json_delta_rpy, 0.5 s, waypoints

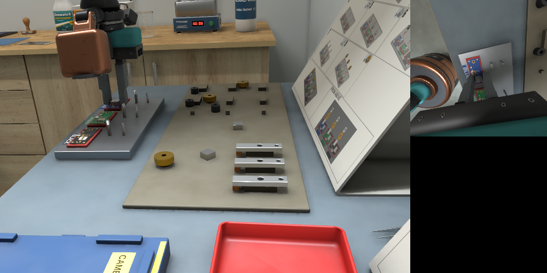R 693 71 34, -1 0 -100, 97 -23 -1, 19. Camera 769 -625 230, 11 92 -38, 99 -14 -5

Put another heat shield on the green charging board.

{"arm": {"position": {"x": 11.6, "y": -8.2, "z": 20.2}}}
